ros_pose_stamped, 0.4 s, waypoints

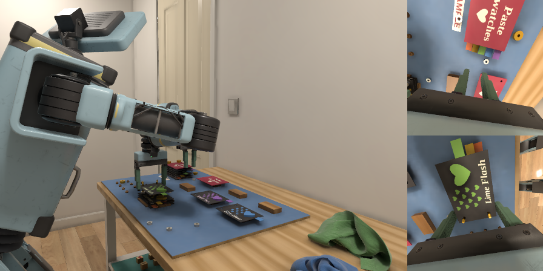R 357 29 62, 0 0 -100, -100 0 0, 87. L 582 146 88, 0 1 -100, 100 0 0, 28. Base. Camera -22 -947 358, 52 85 -11, 85 -53 1
right_pose: {position: {x: 0.3571, y: 0.0292, z: 0.0622}, orientation: {x: -0.706, y: 0.708, z: 0.001, w: 0.002}}
right_gripper: {position: 0.0872}
left_pose: {position: {x: 0.5823, y: 0.1457, z: 0.0881}, orientation: {x: -0.707, y: -0.707, z: -0.004, w: 0.001}}
left_gripper: {position: 0.0278}
base: {forward: 0.0000, left: 0.0000, turn_left: 0.000}

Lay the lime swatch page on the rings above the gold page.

right_pose: {position: {x: 0.3573, y: 0.0292, z: 0.0440}, orientation: {x: -0.706, y: 0.708, z: 0.001, w: 0.003}}
right_gripper: {position: 0.0788}
